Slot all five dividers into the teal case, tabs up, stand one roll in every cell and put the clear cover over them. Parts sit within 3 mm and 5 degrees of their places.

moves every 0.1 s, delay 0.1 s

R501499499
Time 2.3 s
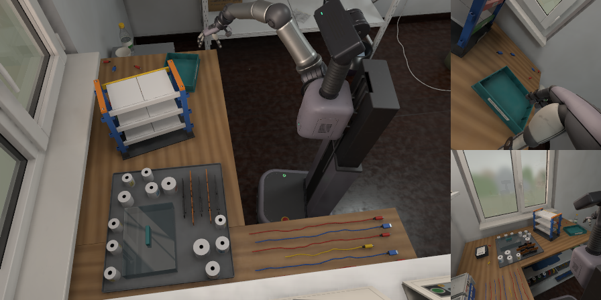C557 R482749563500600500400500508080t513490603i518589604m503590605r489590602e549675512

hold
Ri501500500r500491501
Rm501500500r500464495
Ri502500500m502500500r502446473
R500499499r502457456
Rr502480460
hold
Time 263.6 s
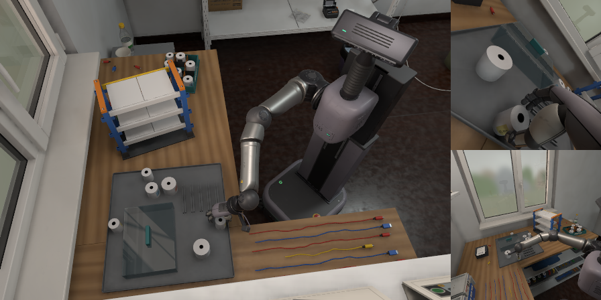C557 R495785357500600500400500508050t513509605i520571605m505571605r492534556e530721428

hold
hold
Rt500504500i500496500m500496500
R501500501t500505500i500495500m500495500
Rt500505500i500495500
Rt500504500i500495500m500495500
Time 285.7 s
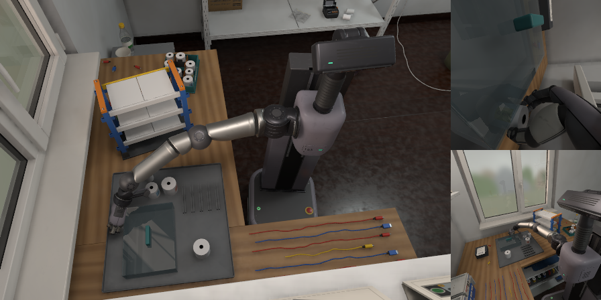C557 R395786354449586500500500400035t513515605i520563605m505563605r492534553e477730414

R502461501r500500498
R503447500t501514497r500500498
R505438500t501516497i500492499m500493498r500500498
R508435498500499500500t501518496i499491499m500492498r500501498
R516436495500498500500r500501498
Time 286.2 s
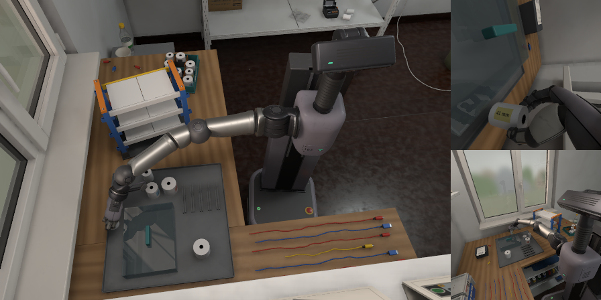C557 R396770353449586499501500400035t513515605i520562605m505562605r492534550e476725419

R525439490500496500500i499491498
R532441488500495501500r500501499
R536443486500494501500
R538445485500494501500
R539446484500493500500
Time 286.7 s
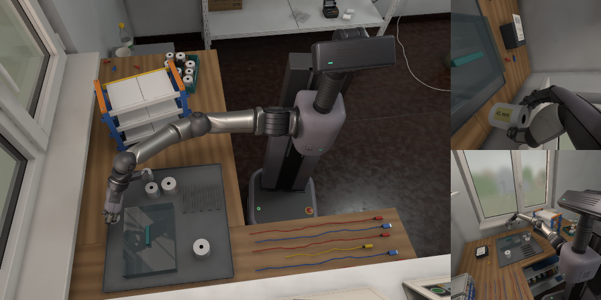C557 R405745349449586496507500400035t513515604i520562605m505563605r492535547e476722424

R540447483500493500500
R541447483500493500500
R541448483500493500500e503484487
R541447483500493500500
R541448483501493500500
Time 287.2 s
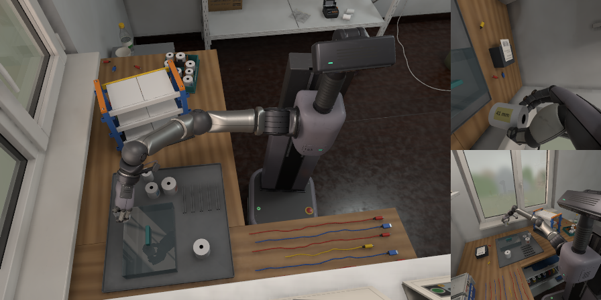C557 R421723342449586491516499401035t513515604i520562605m505563605r492535547e477717422

R541448483500493500500
R540448483500493500500
R539449484500493500500
R535456486500494500500
R529463488500495500500
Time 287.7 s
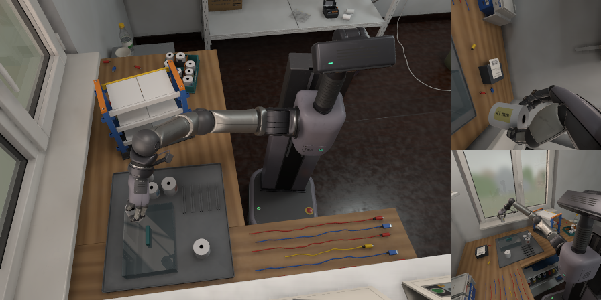C557 R438702335451586486526500404035t513515604i520562605m505563605r492535547e480706414

R520474492
R514482495500498500500
hold
R504495499
hold
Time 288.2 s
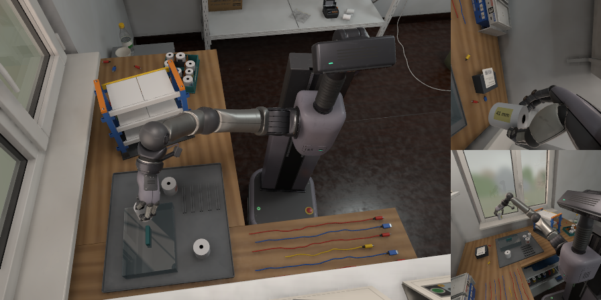C557 R446691331451586484531500405035t513515604i520562605m505563605r492535547e484699410

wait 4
R501500500
hold
hold
hold
B500500499
B499501493
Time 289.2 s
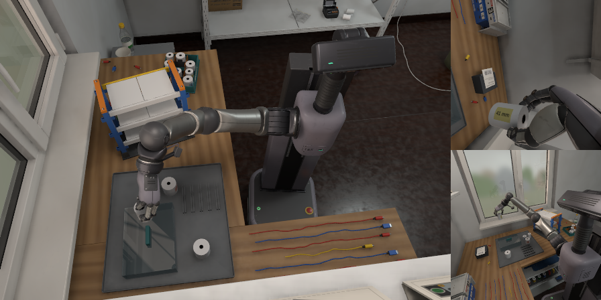C557 R446691331451586484531500405035t513515604i520562605m505563605r492535547e484699409

B497501481
B495502466
B493503453
R501498503 B492505443
B491505435
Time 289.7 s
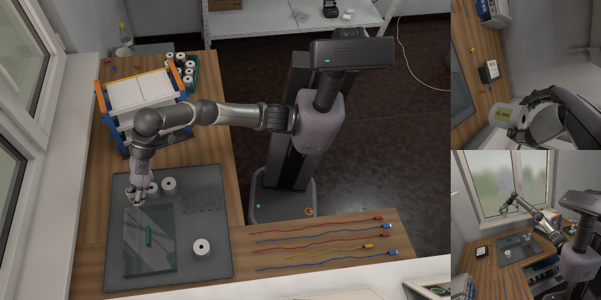C557 R437691346450586489522500402035t513515604i520562605m505563605r492535547e482699421

B491505430
B490505427
B490506427
B490506430
B491505436
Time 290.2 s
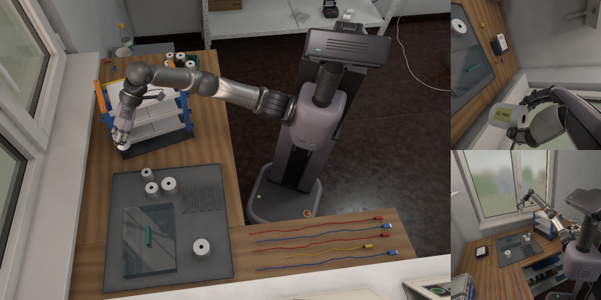C557 R420691394449586502496500400035t513515604i520562605m505563605r492535547e483699454

B492504444
B494503455
B496502468
B498501481
B499501491
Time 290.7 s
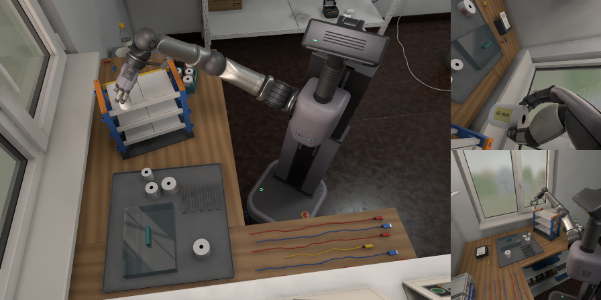C557 R416691431450586512476500403035t513515604i520562605m505563605r492535547e489699477

B501501490
B503502478
B506502463
B507503451
B509504441
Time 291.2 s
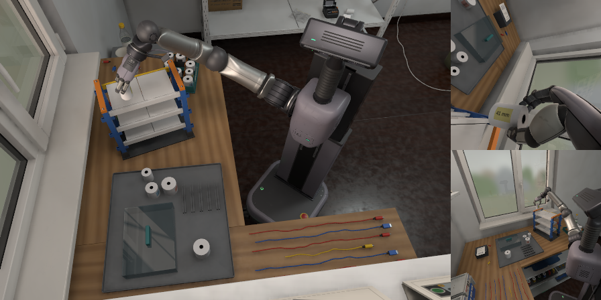C557 R415691443451586516469500405035t513515604i520562605m505563605r492535547e491699484

B510504433
B511504428
B510504426
B510504427
B510504431
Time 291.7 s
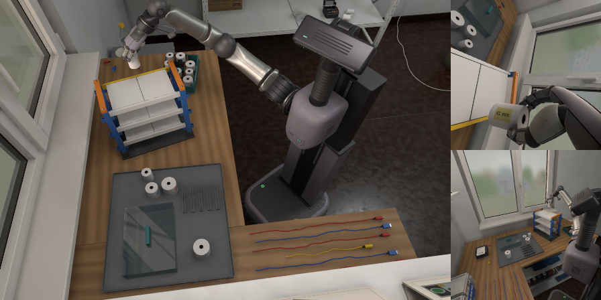C557 R416691484457586528446500416035t513515604i520562605m505563605r492535547e501699504

B510504437
B508504446
B506503457
B504502469
B502501483
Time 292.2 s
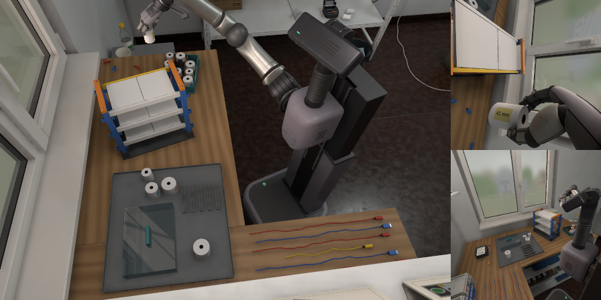C557 R426691518464586536429500430035t513515604i520562605m505563605r492535547e513699519

hold
hold
hold
hold
hold
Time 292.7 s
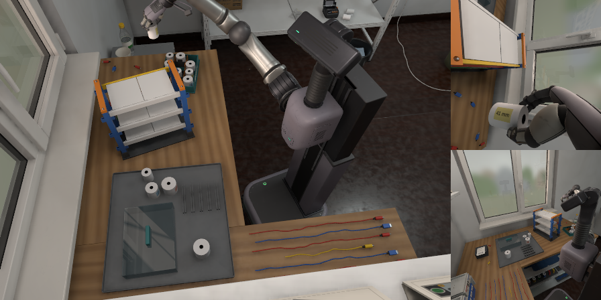C557 R428691522465586537427500432035t513515604i520562605m505563605r492535547e515699520

R501508504
R500518509
R499533518500501500500
R498544525
R498552529
R498556531500501500500
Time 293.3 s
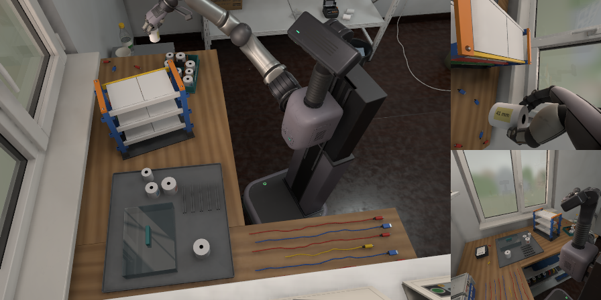C557 R427700527465586538426500433035t513515604i520562605m505563605r492535547e517705525

R498557532
R498557532500501500500
R497558532500501500500
R497558532
R498558531500501500500
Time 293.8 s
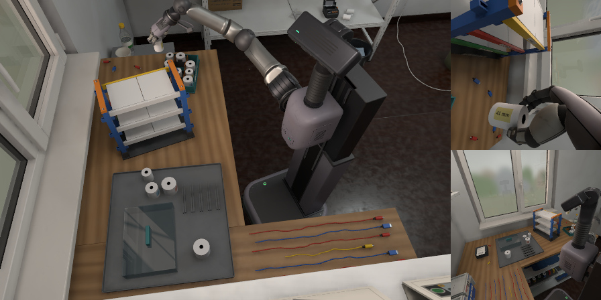C557 R426724541466586538425500434035t513515604i520562605m505563605r492535547e522717532

R498558531
R498559530500501500500
R498559529
R499560524501501501500
R499559519501501501500
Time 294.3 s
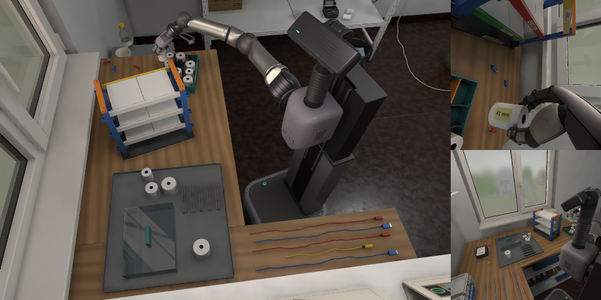C557 R424750554467586538425500434035t513515604i520562605m505563605r492535547e525723534

R500553512
R501544506500501500500
R501531501
R501520499
R501510498
